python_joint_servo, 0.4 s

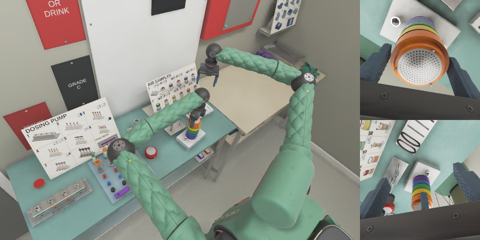R joints 125 58 -117 96 -67 92 79, 771 -428 302, -8 8 -99, -71 -71 0, 94. L joints 90 4 -84 95 90 -96 115, 652 -255 169, 0 0 -100, 40 -92 0, 81. Torso joints 630. Base. Camera 130 460 1152, 44 -49 -75, -64 -76 12
right.servo_j([2.173, 1.013, -2.038, 1.668, -1.164, 1.614, 1.372])
right.gripper.move(0.094)
left.servo_j([1.565, 0.077, -1.461, 1.665, 1.566, -1.676, 2.003])
left.gripper.move(0.081)
torso.move(0.630)
base.move(0.000, 0.000, 0.000)

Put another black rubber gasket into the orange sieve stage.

left.servo_j([1.565, 0.078, -1.460, 1.667, 1.567, -1.676, 2.004])
left.gripper.move(0.088)
